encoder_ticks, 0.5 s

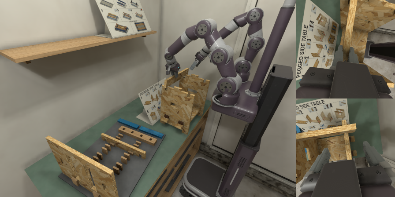R joints -11 -11 18 130 -16 17 25, 391 -143 1251, 45 1 -89, 1 -100 0, 94. L joints -4 27 3 105 -139 -51 65, 460 49 1218, 0 -51 -86, -100 1 -1, 18. Torso joints 894. Base. Camera -44 1047 1678, 52 -68 -52, -79 -61 0
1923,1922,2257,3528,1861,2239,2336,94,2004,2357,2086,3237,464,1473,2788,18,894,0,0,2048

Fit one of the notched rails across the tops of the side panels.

1922,1922,2258,3527,1860,2238,2337,94,2015,2359,2090,3239,476,1472,2767,0,894,0,0,2048
